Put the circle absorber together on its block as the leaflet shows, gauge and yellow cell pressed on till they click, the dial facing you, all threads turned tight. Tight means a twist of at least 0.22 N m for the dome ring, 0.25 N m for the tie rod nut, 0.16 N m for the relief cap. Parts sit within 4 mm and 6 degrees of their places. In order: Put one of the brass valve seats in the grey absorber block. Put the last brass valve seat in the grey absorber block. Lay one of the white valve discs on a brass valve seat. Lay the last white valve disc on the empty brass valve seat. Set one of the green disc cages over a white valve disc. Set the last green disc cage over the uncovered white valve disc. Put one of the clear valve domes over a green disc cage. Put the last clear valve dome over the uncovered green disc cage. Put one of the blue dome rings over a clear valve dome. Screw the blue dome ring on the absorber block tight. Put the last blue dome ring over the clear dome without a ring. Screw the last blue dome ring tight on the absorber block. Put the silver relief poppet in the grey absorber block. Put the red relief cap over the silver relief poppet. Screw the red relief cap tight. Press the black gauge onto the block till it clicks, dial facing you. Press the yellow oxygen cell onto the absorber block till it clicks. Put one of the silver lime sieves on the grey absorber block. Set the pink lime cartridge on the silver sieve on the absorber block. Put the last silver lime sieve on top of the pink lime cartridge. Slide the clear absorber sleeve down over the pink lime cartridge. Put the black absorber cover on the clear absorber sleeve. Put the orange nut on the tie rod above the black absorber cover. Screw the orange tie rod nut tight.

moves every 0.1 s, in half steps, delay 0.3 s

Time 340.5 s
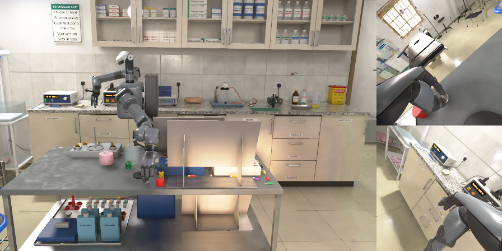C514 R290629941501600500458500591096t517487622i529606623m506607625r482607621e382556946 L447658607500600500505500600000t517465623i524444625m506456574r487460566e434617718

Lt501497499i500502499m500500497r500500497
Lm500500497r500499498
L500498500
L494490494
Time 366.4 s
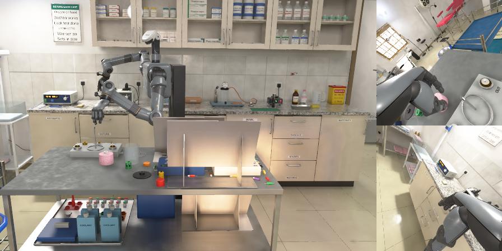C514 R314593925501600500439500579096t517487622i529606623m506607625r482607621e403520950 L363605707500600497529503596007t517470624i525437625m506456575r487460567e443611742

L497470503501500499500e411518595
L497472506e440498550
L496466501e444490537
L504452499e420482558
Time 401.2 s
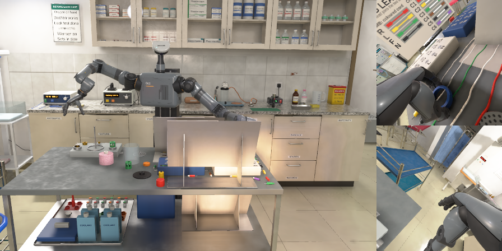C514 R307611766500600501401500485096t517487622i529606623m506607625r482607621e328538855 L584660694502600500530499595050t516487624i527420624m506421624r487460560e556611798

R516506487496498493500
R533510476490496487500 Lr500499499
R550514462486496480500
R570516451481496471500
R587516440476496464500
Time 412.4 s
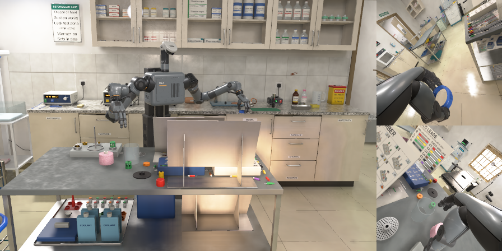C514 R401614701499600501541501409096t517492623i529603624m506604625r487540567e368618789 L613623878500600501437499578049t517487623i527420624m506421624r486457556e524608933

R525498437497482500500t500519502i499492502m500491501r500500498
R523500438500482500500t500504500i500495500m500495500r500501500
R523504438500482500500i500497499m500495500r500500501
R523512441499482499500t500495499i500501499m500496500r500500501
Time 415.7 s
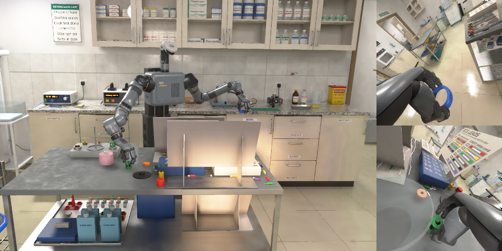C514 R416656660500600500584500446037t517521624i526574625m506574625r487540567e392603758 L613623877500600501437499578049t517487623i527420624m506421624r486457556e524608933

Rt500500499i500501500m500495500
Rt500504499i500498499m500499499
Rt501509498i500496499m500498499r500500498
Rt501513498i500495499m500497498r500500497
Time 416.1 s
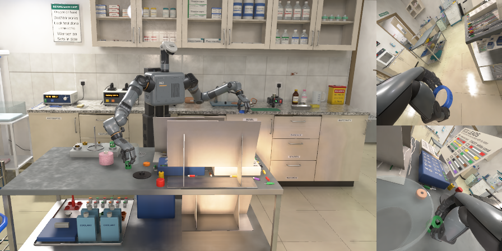C514 R416656660500600500584500446029t517523624i526570625m506568625r487540567e392603758 L613623878500600501437499578049t517487623i527420624m506421624r486457556e524608933

Rt501509498r500500497
Rr500500497
Rr500500497
Rt501509498r500500497
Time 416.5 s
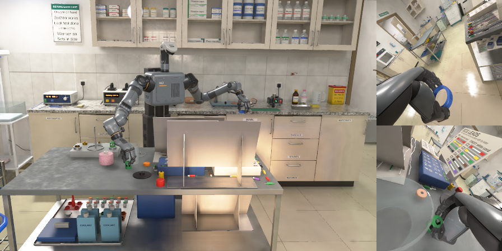C514 R416656660500600500584500446028t517525624i526570625m506568624r487540564e392603758 L613623877500600501437499578049t517487623i527420624m506421624r486457556e524608933

Rm500496499r500500497
Rr500500497
R500494500i500495499
R500476500t501510498i500494499r500501498
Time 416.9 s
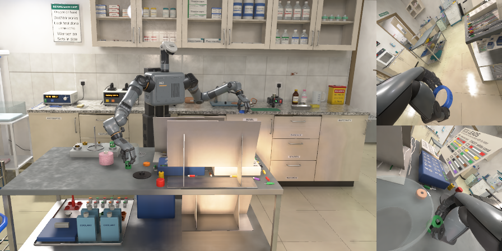C514 R416656660500600500584500446028t517525623i526570625m506568624r487540561e392603758 L613623877500600501437499578049t517487623i527420624m506421624r486457556e524608933

R500452500
R497426500m500495499
R497408500r500501499
R497398500t501511498m500495498
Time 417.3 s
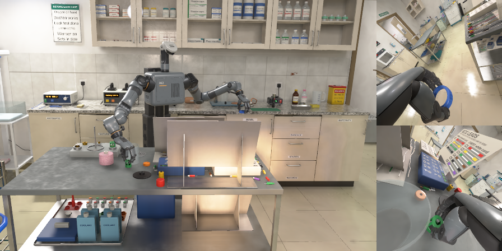C514 R416650659500600500584500446028t517525623i526570625m506568624r487541558e391602758 L613623877500600501437499578049t517487623i527420624m506421624r486457556e524608933

R497402500r500501499
R497418500
R499436499
R500466500
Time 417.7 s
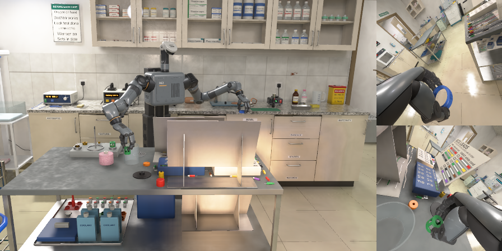C514 R415629659499600499584500446027t517525623i526569625m506568624r487542557e388597757 L613623878500600501437499578049t517487623i527420624m506421624r486457556e524608933

hold
hold
hold
hold
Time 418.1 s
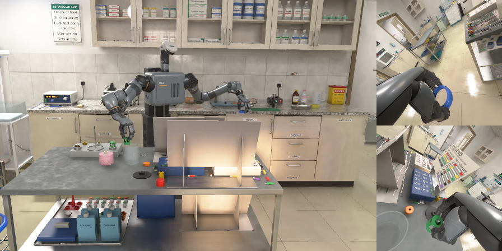C514 R415621659500600500584500446027t517525624i526569625m506568624r486543557e387594755 L613623878500600501437499578049t517487623i527420624m506421624r486457556e524608933

R500498500 L500498500
R500490500e501488499 L500488500e500490500
R499474501e501472499 L500472500e500472500
R499458501e501458499 L500458500e500458500
R499450501e500452497 L499452501e501454501
R500446500e500452497 L499448501e504454501
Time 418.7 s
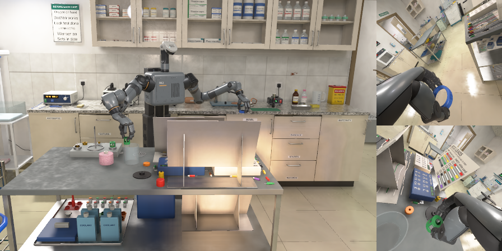C514 R415619659500600500584500446027t517525624i526569625m506568624r486543557e388591755 L613621877500600501437499578049t517487623i527420624m506421624r486457556e524605933

R500452500e500456497 L500452500e503458500
R500462500e500458500 L501460499e500460500
R500474500e501464501 L500474500e496464499
Re501480501 L500488500e497480500
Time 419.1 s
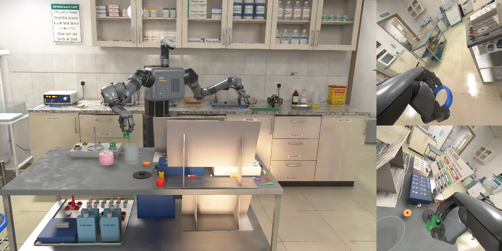C514 R415608659500600500584500446027t517525624i526569625m506568624r486543557e388581755 L613610878500600501437499578049t517487623i527420624m506421624r486457556e524595933

hold
hold
hold
hold
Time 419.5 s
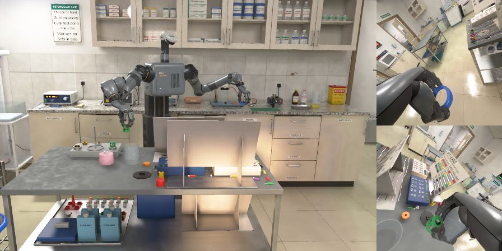C514 R415603659500600500584500446027t517525624i526569625m506568624r486543557e388577755 L613606877500600501437499578049t517487623i527420624m506421624r486457556e524590933

R474506517
R444516535
R424524546
R416526548501500499500
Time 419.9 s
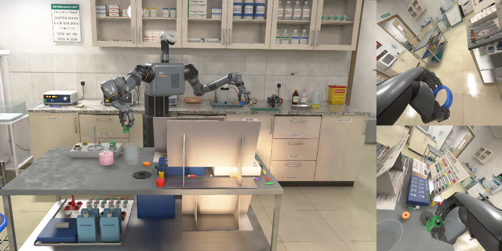C514 R413604661499600500584500446027t517525624i526569625m506568624r486543557e386578756 L613606877500600501437499578049t517487623i527420624m506421624r486457556e524590933

R414526550 L499500501
R419526551
R419526551
R416526551
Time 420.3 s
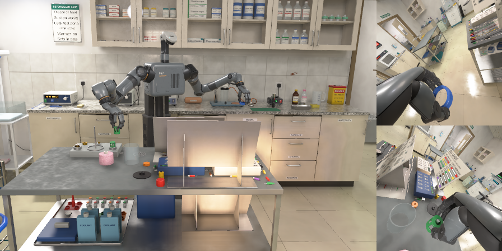C514 R395609671500600500584500446027t517525624i526569625m506568624r486543557e374584767 L613606877500600501437499578049t517487623i527420624m506421624r486457556e524590933

R413526551
R416526551
R416526551
R416526551
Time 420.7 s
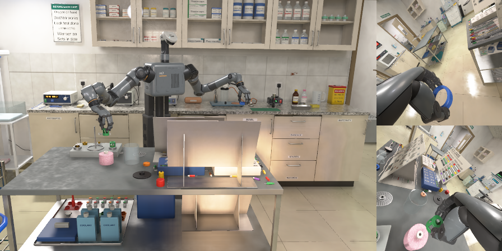C514 R377615683500600500584500446027t517525624i526569625m506568624r486543557e365588778 L613606878500600501437499578049t517487623i527420624m506421624r486457556e524590933

R417526550
R416528551
R416530551
R417528550503500500500
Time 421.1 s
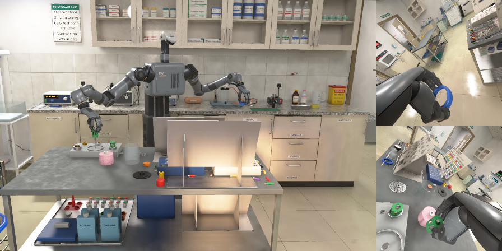C514 R358621694500600500584500446027t517525624i526569625m506568624r486543557e359589787 L613606878500600501437499578049t517487623i527420624m506421624r486457556e524590933

R417528550
R419530548
R432530542
R447524532
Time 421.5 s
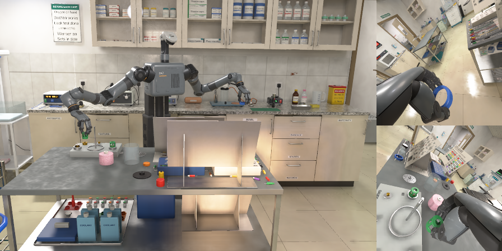C514 R340627705501600501585500447027t517525624i526569625m506568624r486543557e354588794 L613606878500600501437499578049t517487623i527420624m506421624r486457556e524590933

R471514517
R491504506
hold
hold
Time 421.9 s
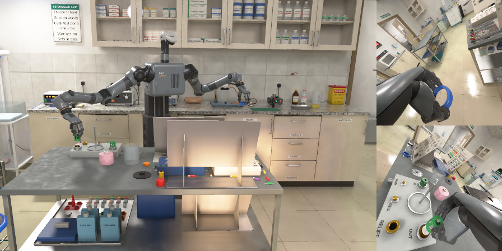C514 R328632713501600501585500447027t517525624i526569625m506568624r486543557e352587796 L613606878500600501437499578049t517487623i527420624m506421624r486457556e524590933

R501510499
R503520497501500499500
R503524497
R501520499
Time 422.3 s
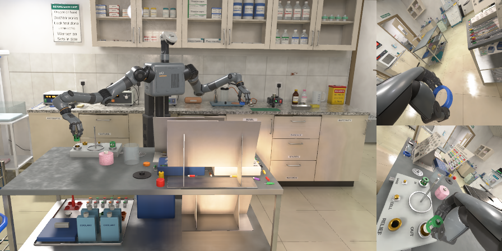C514 R328633712500600501585500447027t517525624i526569625m506568624r486543557e352587796 L613606878500600501437499578049t517487623i527420624m506421624r486457556e524590933

R501520501
R500518500
R500518500
R500518500
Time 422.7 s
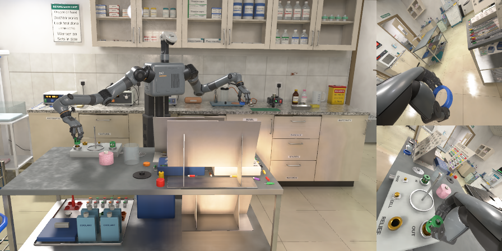C514 R329638712501600502585500447027t517525624i526569625m506568624r486543557e353588795 L613606877500600501437499578049t517487623i527420624m506421624r486457556e524590933

R500520500
R500518500
R499510501
hold
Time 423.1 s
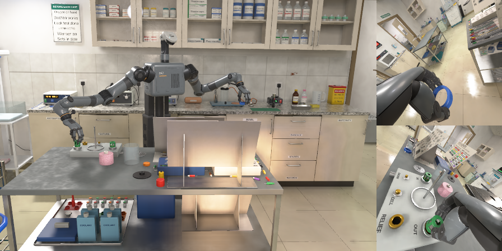C514 R329642712501600502585500447027t517525624i526569625m506568624r486543557e354588794 L613606877500600501437499578049t517487623i527420624m506421624r486457556e524590933

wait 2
Rt500508498i500495499m500497499
Rt500503500i500498500m500499500
Rt500499500i500501500m500501500
Rt500499500i500501500m500501500
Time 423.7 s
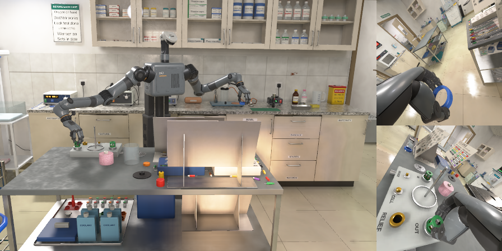C514 R328644712501600502585500447027t517525624i526570625m506568624r486543557e354589794 L613606878500600501437499578049t517487623i527420624m506421624r486457556e524590933

R500502500t500498500i500502500m500502500 Li500508499m500508498
Rt500498500i500503500m500502500
Rt500494500i501506500m500506500r500499502
Ri500504500r500499505
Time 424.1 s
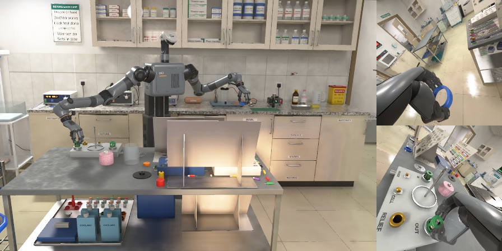C514 R328644712501600502585500447031t516523624i526571625m506569624r486543557e355589794 L613606878500600501437499578049t517487623i527420624m506421624r486457556e524590933

Rm500504500r500499505
Rr500499506
R500496500m500501500r500499505
R500480500r500499504
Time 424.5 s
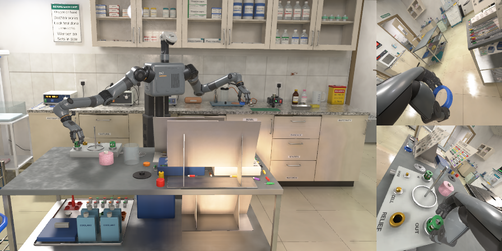C514 R328644712501600502585500447041t516518624i526576625m506575624r487541560e355589794 L613606877500600501437499578049t517487623i527420624m506421624r486457556e524590933

R503458500
R510436502r500500501
R518420504i500501500m500501500
R532410508
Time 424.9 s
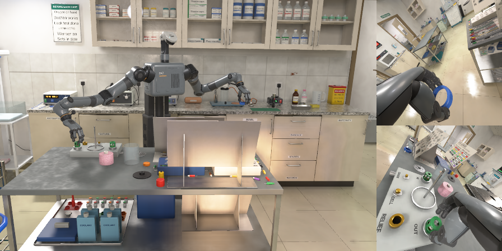C514 R329639712501600502585500447043t516517624i526576625m506576624r487540566e354588795 L613606877500600501437499578049t517487623i527420624m506421624r486457556e524590933

R545410509
R559420512
R572430514
R582444515
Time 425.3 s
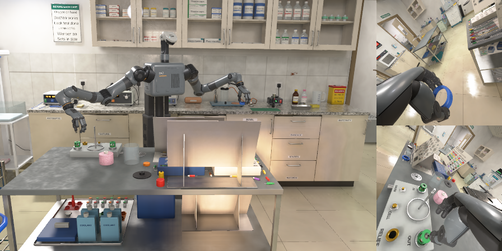C514 R335620714500600501584500447044t516517624i526577625m506577625r487540566e351588800 L613606878500600501437499578049t517487623i527420624m506421624r486457556e524590933

R589456517t500499500i500501500m500501500e501512524
R595466517e500510525
R599478518
R600488520
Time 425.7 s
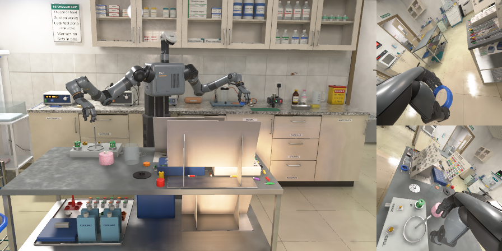C514 R353607717500600501584501446044t516517624i526577625m506577625r487540566e352591806 L613606877500600501437499578049t517487623i527420624m506421624r486457556e524590933

R600494520t501499500
R602502518
R602506518
R600510520
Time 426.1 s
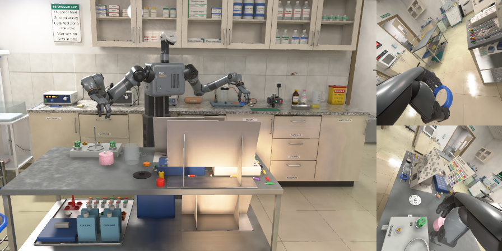C514 R375604721500600501584501446045t516516624i526578625m506578625r487540566e354595810 L613606878500600501437499578049t517487623i527420624m506421624r486457556e524590933

R600514520t500499500i500501500m500501500
R600518520
R599520518
R597524520
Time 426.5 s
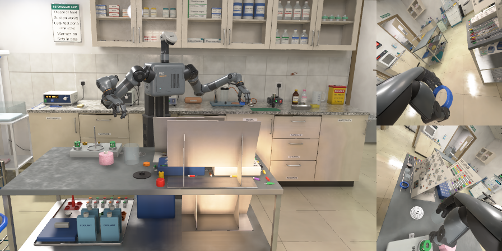C514 R395606725500600502584501446046t517516624i526578625m506578625r487540566e356598811 L613606878500600501437499578049t517487623i527420624m506421624r486457556e524590933

R597526520t500499500i500501500m500501500
R597526520497500500500
R597528520e524516485
R596530518e529518481
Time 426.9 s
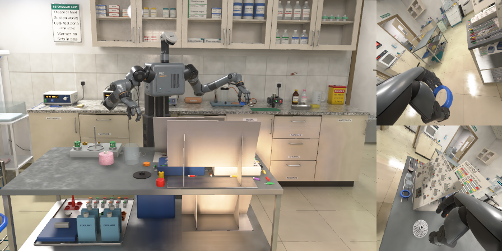C514 R417611729500600502584501446047t517515624i526578625m506579625r487540566e359601811 L613606877500600501437499578049t517487623i527420624m506421624r486457556e524590933

R596532518t500499500i500501500m500501500e530518476
R596534518e531518475
R594536520e537520475
R594536520e544522477
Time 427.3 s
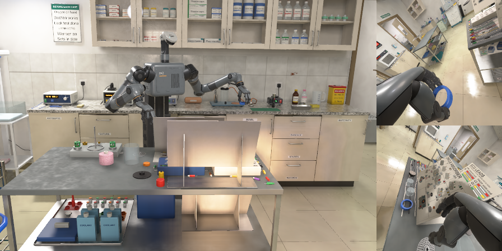C514 R441618734500600501584501446049t517514624i526579625m506580625r487540566e365605806 L613606878500600501437499578049t517487623i527420624m506421624r486457556e524590933

R593536518t500499500i500501500
R593538518
R592540520
R592540520
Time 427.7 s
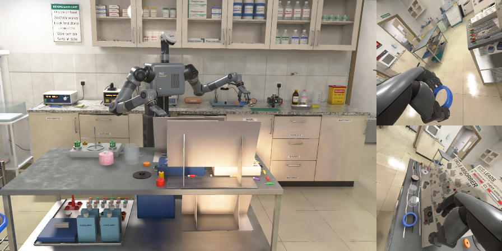C514 R462626738500600501584501446050t517513624i527580625m506580625r487540566e375609800 L613606878500600501437499578049t517487623i527420624m506421624r486457556e524590933

R592540517t500499500m500501500
R592542517
R592544520i500501500m500501500
R590544518m500501500
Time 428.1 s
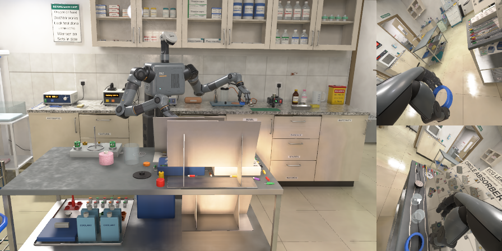C514 R483635742499600501584501446052t517513624i527581625m506581625r487540566e388614796 L613606878500600501437499578049t517487623i527420624m506421624r486457556e524590933

R586542517
R576538515500500500500
R559530512
R531516506499500499500
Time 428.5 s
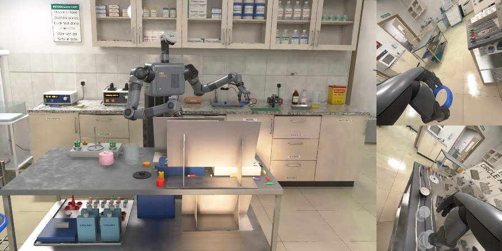C514 R500644746499600501584501446053t517512624i527581625m506582625r487540566e399616794 L613606878500600501437499578049t517487623i527420624m506421624r486457556e524590933

R507506502
hold
hold
hold
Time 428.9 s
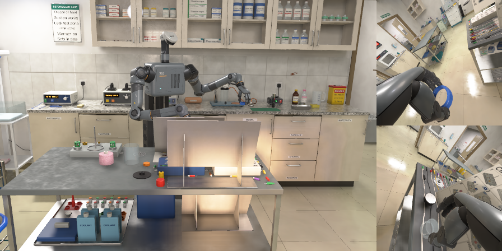C514 R511649748499600500585501447053t517512624i527581625m506582625r487540566e409616794 L613606878500600501437499578049t517487623i527420624m506421624r486457556e524590933

hold
R499518499
R499536499
R497542500
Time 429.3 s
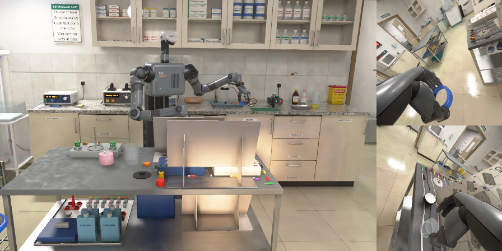C514 R511649748499600500585500447053t517512624i527581625m506582625r487540566e409617794 L613606878500600501437499578049t517487623i527420624m506421624r486457556e524590933

R497536500
R500522500
hold
hold
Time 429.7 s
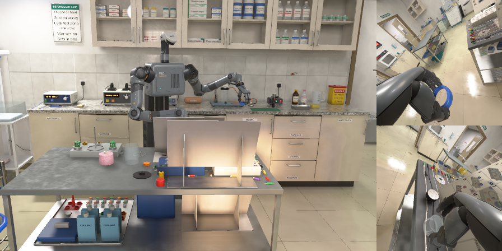C514 R510657747499600500584501446053t517512624i527581625m506582625r487540566e408617795 L613606877500600501437499578049t517487623i527420624m506421624r486457556e524590933

Rt500503500i500497500m500497500
Rt500505500i500495500m500495500
Rt500505500m500495500
Rt500504500i500495500m500495500
Rt500504500i500495500m500495500
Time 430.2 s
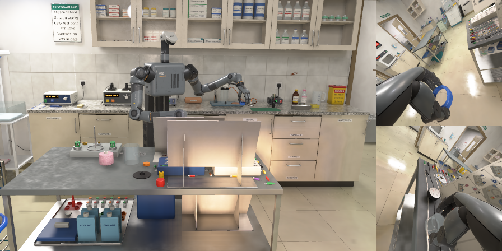C514 R511658748499600500585500447049t517514624i526579625m506579625r487540566e408617795 L613606878500600501437499578049t517487623i527420624m506421624r486457556e524590933

Rt500504500i500495500m500495500
Rt500504500i499495500m500495500
Rt500499500i500499500m500495500
Rt500501500i500499500m500499500
